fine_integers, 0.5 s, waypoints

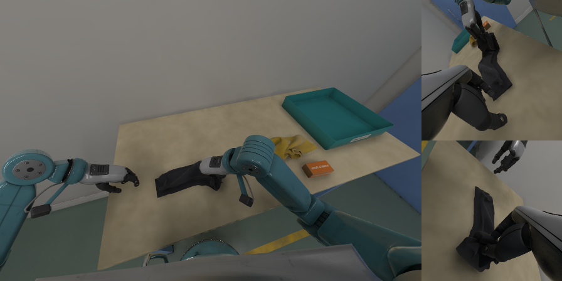R 360 -39 895, 15 -13 -98, 39 92 -7, 0, tips 14 37 125, 17 51 126, 6 45 63. L 349 256 885, 1 -2 -100, -30 95 -3, 25, tips 15 -19 124, 15 -74 125, 7 -44 74. Base. Head -5 51. Camera 149 -7 1344, 63 -5 -77, -8 -100 0
35963,-3855,89526,5750,29036,-1531,0,1421,3698,12458,1660,5123,12557,644,4500,6275,34942,25573,88542,-4747,30964,-401,2476,1516,-1911,12434,1547,-7412,12507,665,-4361,7395,0,0,0,-847,8828

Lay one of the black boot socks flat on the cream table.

37721,5028,89526,1414,27982,-3307,0,1948,6903,10975,2361,1996,10851,645,4481,6325,34954,25561,88615,-4747,30963,-423,2547,1522,-1899,12385,1535,-7495,12547,666,-4363,7406,5,5,-2,-847,8828
